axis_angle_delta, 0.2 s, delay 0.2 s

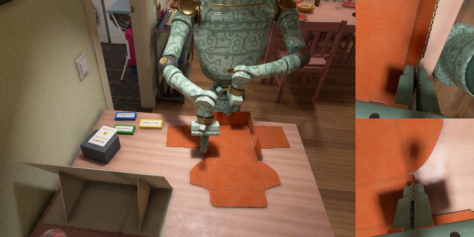R 618 -230 47, 27 -4 -96, -9 -100 1, 2. L 413 -77 70, -5 -15 -99, -100 8 4, 6. Base. Camera 1371 -395 826, -78 6 -63, 8 100 -1

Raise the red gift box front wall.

right position: 0.1 0.0 -0.6; rotation: 0.49 0.63 -0.60 0.8; gripper: 0.0
left position: 0.7 0.1 -0.8; rotation: 0.56 0.69 -0.47 1.6; gripper: 0.5
base: 0.0 0.0 0.0
